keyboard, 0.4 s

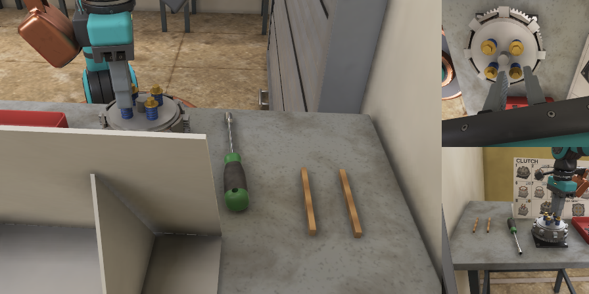R -135 277 485, 0 100 0, 18 0 -98, 25. Camera 391, 0 61 79, 100 0 0

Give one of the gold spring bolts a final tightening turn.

> d27 r11 w24 q25
